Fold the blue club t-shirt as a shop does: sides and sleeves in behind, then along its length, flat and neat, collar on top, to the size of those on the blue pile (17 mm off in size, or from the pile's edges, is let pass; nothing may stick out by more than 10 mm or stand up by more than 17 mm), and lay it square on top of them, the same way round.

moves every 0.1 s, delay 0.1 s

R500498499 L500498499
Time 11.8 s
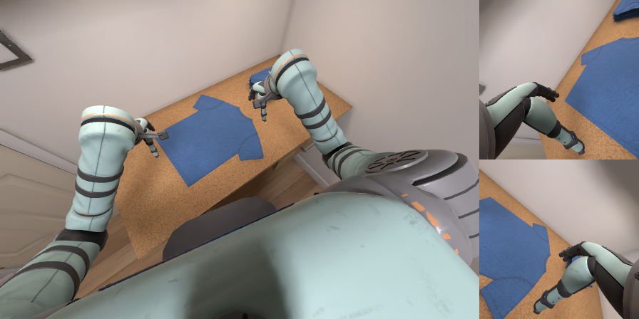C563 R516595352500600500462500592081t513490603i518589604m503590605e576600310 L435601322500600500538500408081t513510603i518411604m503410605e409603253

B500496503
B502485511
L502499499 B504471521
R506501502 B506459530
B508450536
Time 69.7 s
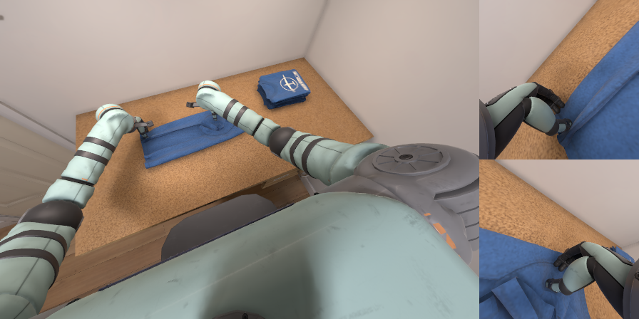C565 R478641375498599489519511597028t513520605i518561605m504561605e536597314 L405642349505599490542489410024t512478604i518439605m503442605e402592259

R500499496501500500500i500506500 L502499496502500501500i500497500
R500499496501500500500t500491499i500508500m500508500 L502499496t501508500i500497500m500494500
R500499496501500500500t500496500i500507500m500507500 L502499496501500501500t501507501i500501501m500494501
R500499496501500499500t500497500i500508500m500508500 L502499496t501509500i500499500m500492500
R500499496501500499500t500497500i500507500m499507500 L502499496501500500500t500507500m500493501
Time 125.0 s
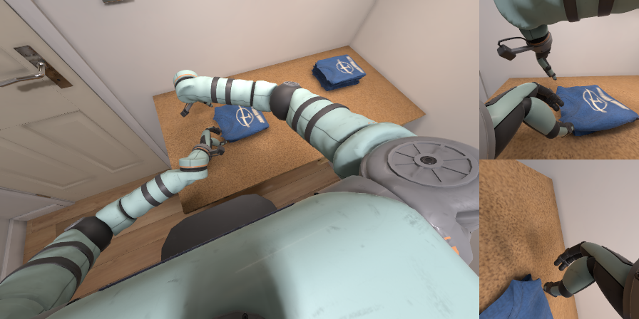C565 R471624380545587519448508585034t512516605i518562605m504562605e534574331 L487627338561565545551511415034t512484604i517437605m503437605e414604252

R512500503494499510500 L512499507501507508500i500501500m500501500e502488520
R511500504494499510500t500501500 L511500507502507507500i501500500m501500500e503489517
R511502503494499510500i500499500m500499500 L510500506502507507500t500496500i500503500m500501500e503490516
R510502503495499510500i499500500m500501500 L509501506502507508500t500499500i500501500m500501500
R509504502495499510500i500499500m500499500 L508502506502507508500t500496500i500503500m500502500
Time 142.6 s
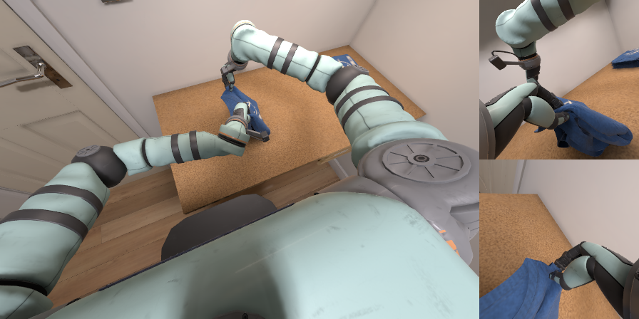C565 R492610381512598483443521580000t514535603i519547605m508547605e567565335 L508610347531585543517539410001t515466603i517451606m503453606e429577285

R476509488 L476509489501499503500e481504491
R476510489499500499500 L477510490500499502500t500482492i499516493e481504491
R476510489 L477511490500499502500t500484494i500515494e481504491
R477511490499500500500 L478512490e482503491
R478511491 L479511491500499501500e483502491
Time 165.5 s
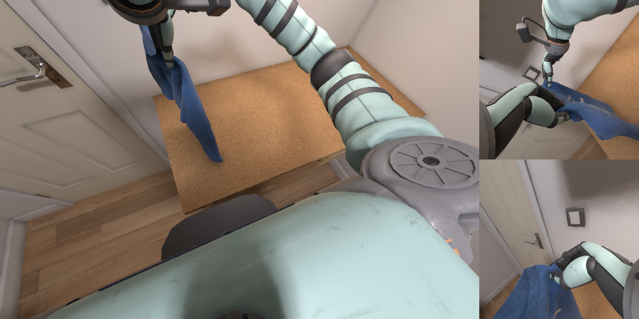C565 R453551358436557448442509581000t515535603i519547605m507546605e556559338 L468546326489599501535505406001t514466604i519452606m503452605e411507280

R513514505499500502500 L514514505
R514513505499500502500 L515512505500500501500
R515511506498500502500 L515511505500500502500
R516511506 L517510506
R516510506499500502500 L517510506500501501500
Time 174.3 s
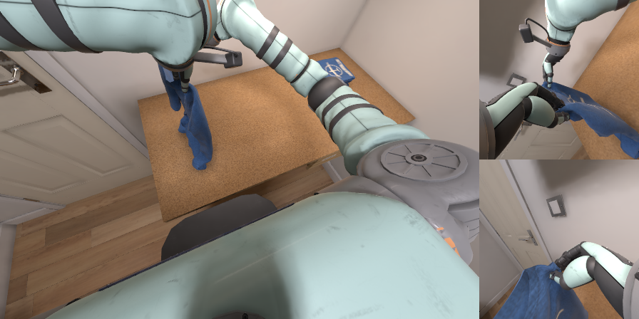C565 R453566360432549446442509581000t515535603i519547605m507546605e558571334 L469561327483598499535505406001t514466604i519453606m503452605e413514285

R487498493 L487498493 B500486500
R486498493 L486498493 B500485500
R486498492e485502500 L485498493e486506494 B500485500
R486498493 L486498493 B500485500
R485498493 L486499493 B500484500
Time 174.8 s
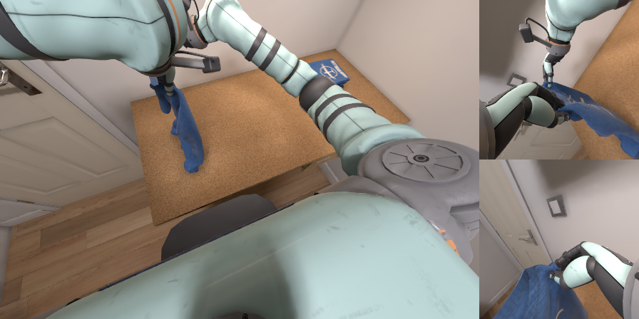C565 R446566356432549445442509581000t515535603i519547605m507546605e552572334 L461561324483598499535505406001t514466604i519453606m503452605e406515281

R485498493 L485498492 B500484501
R486499492 L485498492 B500484501
R485499492 L485498493 B500484500
R485498492 L485499493 B500483500
R485498493 L485499492 B500483500
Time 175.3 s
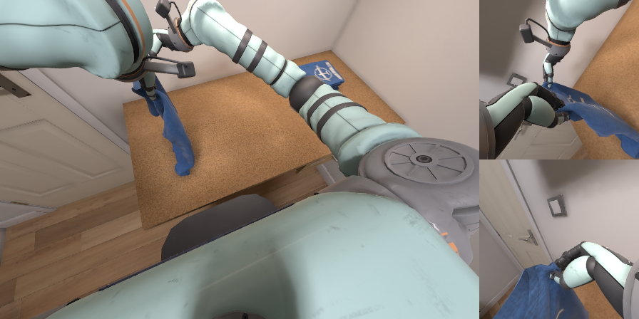C565 R437566353432550446442509581000t515535603i519547605m507546605e545571334 L453561321483599499535505406001t514466604i519453606m503452605e398515276

R485499493 L485498492e485508490 B500483500
R485498492 L484498492 B500483500
R484498492 L484498493 B500483500
R484499492 L485499493 B500483500
R485498492 L485499492 B500483500
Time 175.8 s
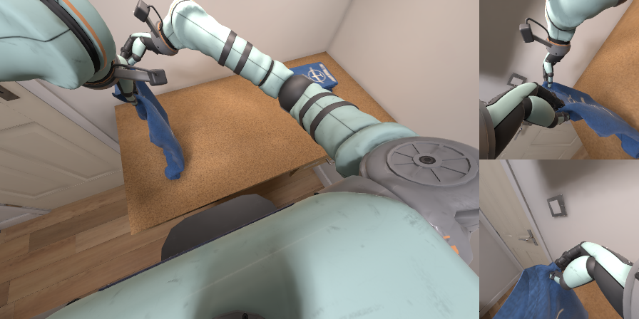C565 R428566350432549445441509581000t515535603i519547605m507546605e538570333 L444561317483599499535505406001t514466604i519453606m503452605e390518270

R485498493 L485499492 B499483500
R485498492 L485498492 B499483500
R485498492 L485498492 B500483500
R485498492 L485498493 B500483500
R485499493500501500500 L485499494 B500483500
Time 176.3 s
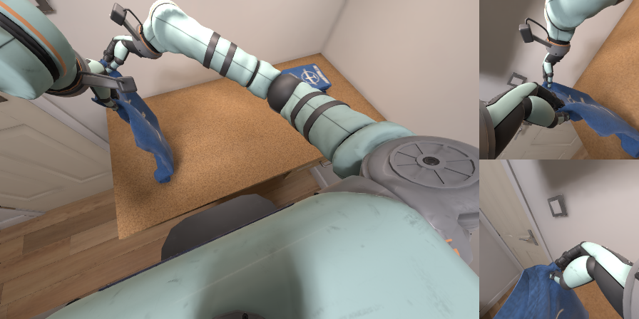C565 R419566346432550446442509581000t515535603i519547605m507546605e530569332 L435561314483599499535505406001t514466604i519453606m503452605e383520262

R486499493 L485499493e489509486 B500483500
R486498492 L486498492 B500483500
R486498493 L486498492 B500484500
R487498493 L486498493 B500484500
R486498493 L486498493 B500484500
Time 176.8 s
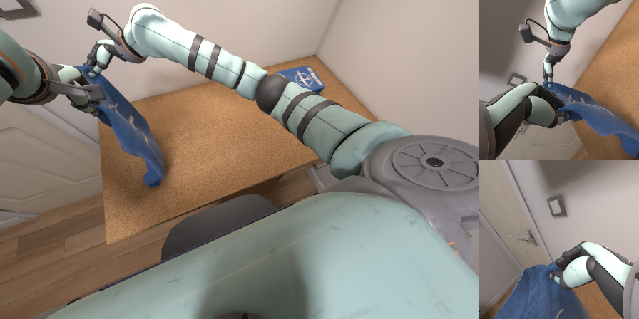C565 R411566342432549446442509581000t515535603i519547605m507546605e522567329 L426561310483598499534505406001t514466604i519453606m503452605e377523253

R487498493 L487499493 B500484500
R487498493 L487499494 B500485500
R488498494 L488498494 B500485500
R488499493 L487498493 B500485500
R489498494 L488498494 B500486500
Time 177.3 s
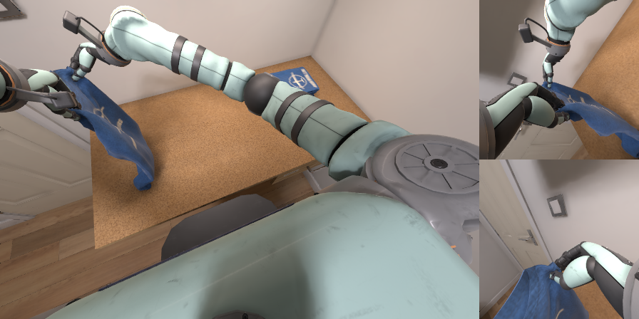C565 R403566339432550446442509581000t515535603i519547605m507546605e515565327 L418561307483599499535505406001t514466604i519453606m503452605e373525243

R489497494 L489498494 B500487500
R489498494 L489498494 B500487500
R489499494 L489499494 B500487500
R490498494 L490499495 B500487500
R491498495 L491498495 B500488500
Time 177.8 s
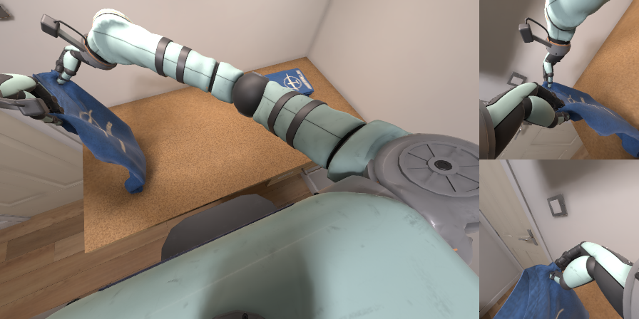C565 R395566336432550446442509581000t515535603i519547605m507546605e509562323 L411562304483599499534505406001t514466604i519453606m503452605e370525234

R492498495 L491498495e499503489 B500488501
R492498495 L491498495e499504490 B500489501
R492498495 L492498495 B500490500
R492497496 L492498496 B500490499
R493498495 L492499496 B500490500
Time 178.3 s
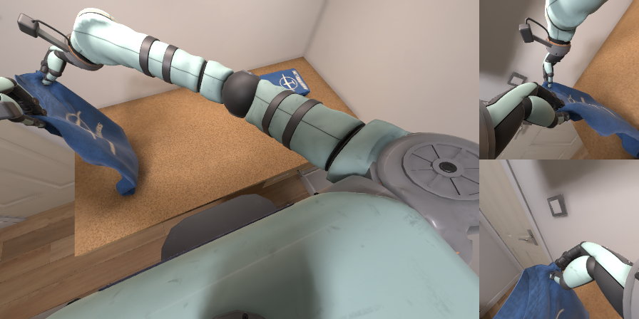C565 R390565334432550446442509581000t515535603i519547605m507546605e504559320 L406561301483599499534505406001t514466604i519453606m503452605e369525227

R494498496 L494498496 B500491500
R495498496 L495498496 B500492500
R495498496 L495498496 B500493500
R495499497 L495498496 B500493500
R496498496 L495498497 B500494500
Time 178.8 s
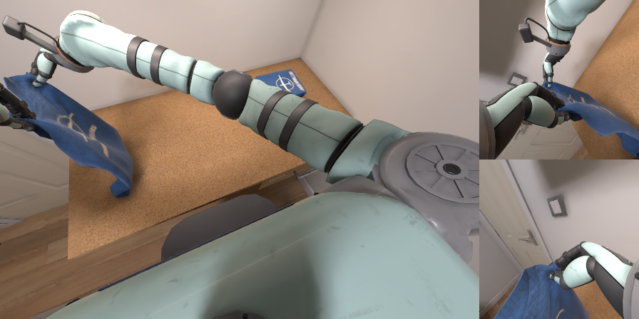C565 R386565332432550446442509581000t515535603i519547605m507546605e500557317 L402561299483599499535505406001t514466604i519453606m503452605e369525221

R497498496 L496498498 B500494500
R498498498 L497498497 B500495500
R498498498 L498498497 B500496500
R498498497 L499499498 B500496500
R499498497 L498499498 B500497500
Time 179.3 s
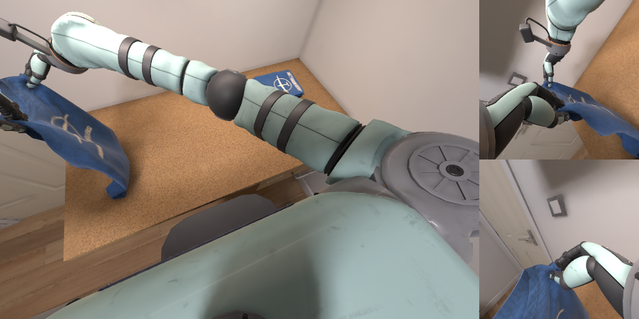C565 R383566331432550446442509581000t515535603i519547605m507546605e497555315 L399561298483599499534505406001t514466604i519453606m503452605e370524218

R501498499 B500498500
R501498499
L501498499 B500499500
hold
hold
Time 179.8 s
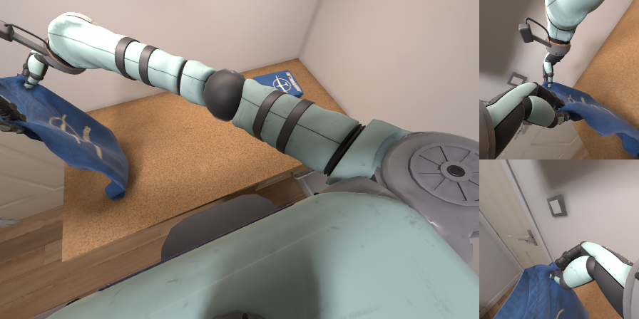C565 R382565331432550446442509581000t515535603i519547605m507546605e496554314 L398561298483599499534505406001t514466604i519453606m503452605e370524217

hold
hold
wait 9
R503498499 L503499500
R505499500 L504499500
R507500501e506500506 L507500502500500501500
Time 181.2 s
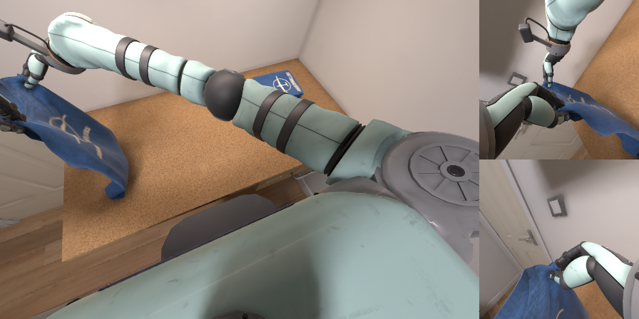C565 R382565331432550446442509581000t515535603i519547605m507546605e497554314 L399561298483599499535505406001t514466604i519453606m503452605e370524217

R510501502500500501500e509501509 L510501503
R512502504499500501500e511503510 L513502504500500502500
R514503505499500501500e513503512 L515502505500500502500
R517505506499500501500e516507512 L518504507500500502500
R520505507e518510511 L521505508500500503500
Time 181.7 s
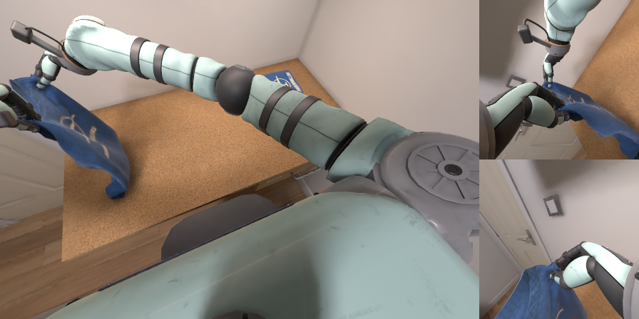C565 R387567333431549446442509581000t515535603i519547605m507546605e502556320 L403562300481598498534505406001t514466604i519453606m503452605e370526224

R523506508499500502500e520513512 L523506508500500503500
R524507509 L526507509500500503500
R525508510499500502500 L527508510499500504500
R526509510 L527509511499500504500t501481491m500507497
R526509510499500502500 L528509511500499503500t501477489i497517492m501508497
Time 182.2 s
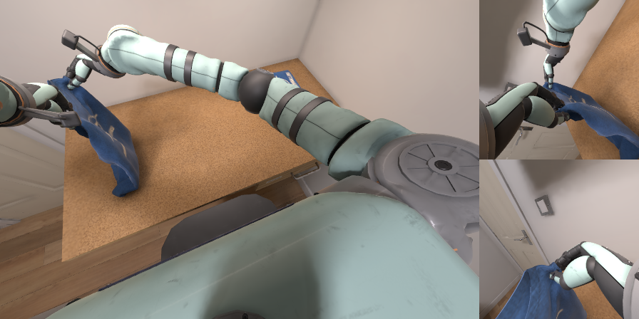C565 R398572338429545446443509581000t515535603i519547605m507546605e515563327 L415567306474597497534506406001t514466604i519453606m503452605e373528243

R525509510e521518503 L528509510500499503500t502474486i497519491m501509496
R526510510499500502500 L527510510499500504500t503470483i496521489m501511495
R526510509498500502500 L527510510500500504500t503467480i495523488m500512494
R525510509 L527510510500500503500t505465477i497526485m500513493
R524511510499500502500 L527511509499500503500
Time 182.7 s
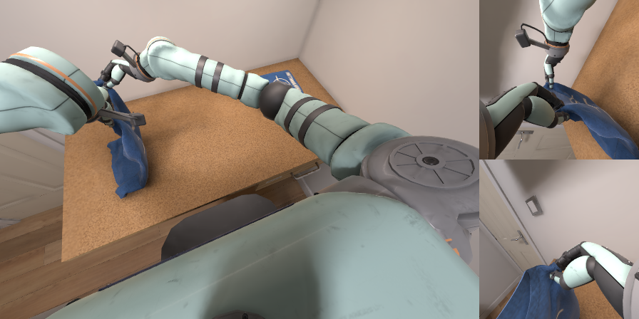C565 R412578344428542445443509582000t514535603i519547605m507546605e527572329 L429573312468595496535508407000t514465604i518453606m504452605e383527263

R524511510499500502500 L526512509t505464477m501513493e523507527
R524512509499500502500 L526512509500500501500t504467480i498524487m501512494
R524513508499499502500 L525513509500500501500t504468481
R524513509499500501500 L524513509500500501500t505467480
R523513509499500501500 L524513509500500501500t505464477i498527485m501514493
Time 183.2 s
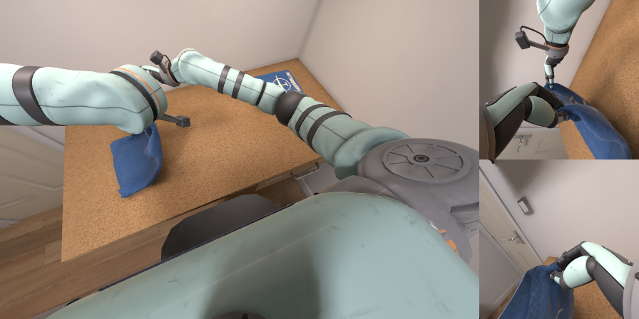C565 R425586350427538444442508581000t514535603i519547605m507546605e539579329 L443581318464593495535508407000t513465604i518453606m503452605e397528278

R522514508499500502500 L524514508500500501500e523513517
R522515509498500502500 L524515508e522516515
R522515508 L523516508500500501500e523515514
R522515508499500501500 L522516508e524516513
R521516508499500502500 L522516508500501501500e523517511
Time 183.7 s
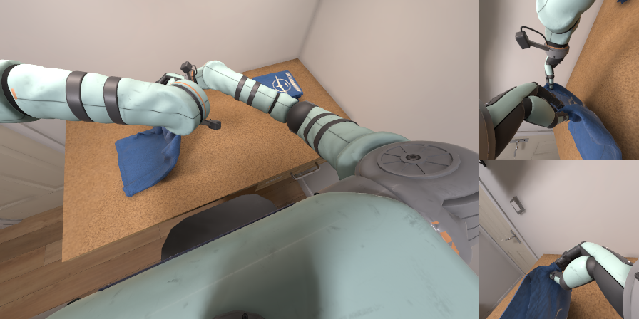C565 R437595355425535443442509581000t514535603i519547605m507546605e548585326 L455590324461592494535509407000t513466604i517453606m500453605e410534288

R520516508499500502500 L522517507e522518509
R520516507499500502500 L521517507500500501500e522518508
R520517506 L521518506e523520507
R519518507499500501500 L520518506e521521505
R519518507 L519518507e520521503
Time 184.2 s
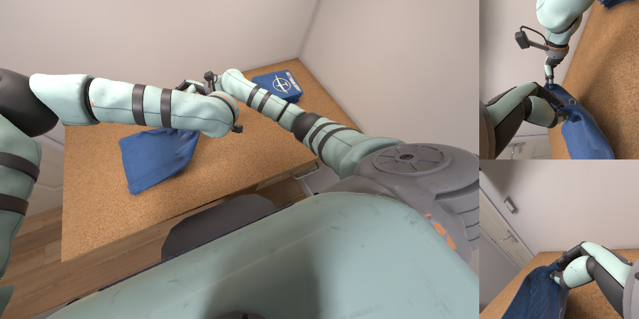C565 R449604360424531443442509581000t514535603i519547605m507546605e554591322 L467600329459591493535509407000t513465604i517453606m500453605e424542293

R518518506 L519519507e519523501
R518518506 L519520506
R518519506 L518520505501500498500
R517519506 L518520505
R516519506 L518520506
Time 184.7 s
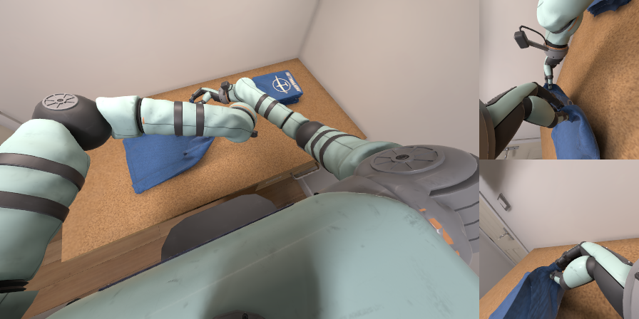C565 R459616365424530442442509581000t514535603i519547605m507546605e556596318 L478612333460591493535509407000t513465604i517453606m500453605e435553294

R516519506 L517520506
R516518505 L516520505501501499500
R514516504 L514518504501501498500
R512514504 L513516504
R510512503 L511513503
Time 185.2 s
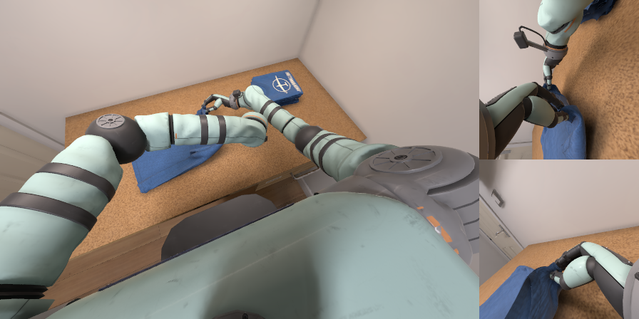C565 R468627368424530442442509581000t514535603i519547605m507546605e556598316 L487624337461592494535509407000t513465604i517453606m500453605e446563292

R508509502 L509511502
R507507501 L507508502
R505505501 L505505501
R503503500 L503503500
R502501500 L502502499t505466479i498526486
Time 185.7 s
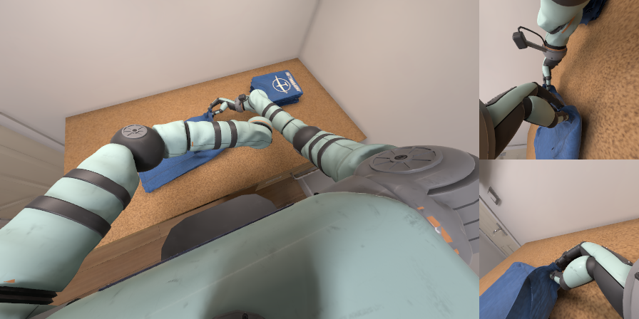C565 R473633370424530442442509581000t514535603i519547605m507546605e554598316 L492630339461592494535509407000t513465604i517453606m500453605e453567290

Lt503472485i499521490m504509495
Lt502479491i499516493m503507497
Lt501482492i499514494m502506497
hold
Lm501507497
hold
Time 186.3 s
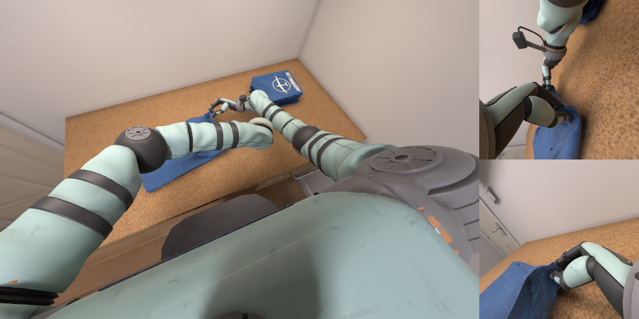C565 R473633371424531442442509581000t514535603i519547605m507546605e554598316 L493631339462592494534509407000t514466604i517453606m503453606e454567290

Lt501481492
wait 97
R503500500501500499500 L503501500501500498500
R506502502503500497500 L506503502501500497500
R507503502503500496500 L507504502501500497500
R507502502502500496500i497477487 L507504502501500497500
R504500501t502524487i498482491m497491495 L504502500501501498500t500487495i499510496m500505498
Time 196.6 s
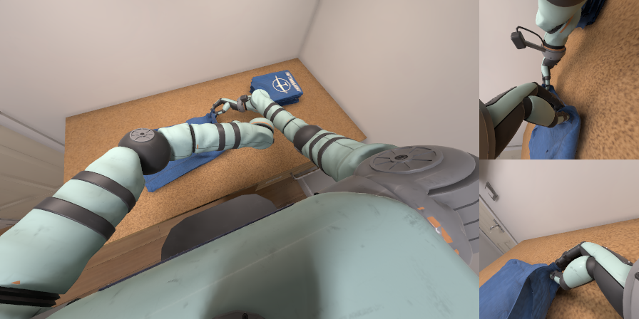C565 R476635372425535443442509581000t514535603i519547605m507546605e555597316 L495633341465593495535509407000t514466604i517453606m503453606e456568289

Rt500508497i499494497m497497498 L501499499t500497498i500503498m500501499
R500498499501500500500t499496501i499502500m497502500 Lt499504500i500498500m500498500
Rt499494502i500503501m498504501 Lt499505500i501497499
Rt499493502 Lt499505500m501498499
hold
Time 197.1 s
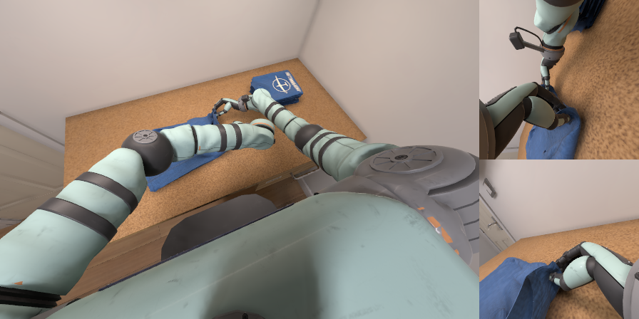C565 R477636373426537444442509581004t513532604i518549605m504548605e556597317 L497634341466594496534509406006t513469604i518451605m503451606e457568289

R499498498t500499501 L499498499t500501500
Rt500498500i500502500m500502500 Lt500503500i500497500m500497500
Rt500497500i500504500m500504500 Lt500503500i500496500m499496500
hold
hold
